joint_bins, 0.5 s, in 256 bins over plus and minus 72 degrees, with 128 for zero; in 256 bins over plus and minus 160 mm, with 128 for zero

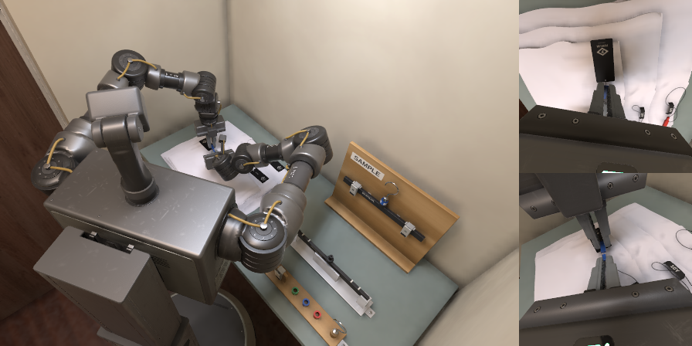R joints 85 10 -118 110 -12 -57 -64, 536 80 47, 66 53 -53, 63 -78 0, 5. L joints 102 9 -117 83 -67 15 23, 572 109 57, -1 0 -100, 63 -77 0, 8. Torso joints 720. Base. Camera -264 -347 1005, 61 18 -77, 32 -95 3

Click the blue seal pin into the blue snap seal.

128 127 129 125 127 130 128 0 128 128 128 128 128 128 128 0 128 128 128 128
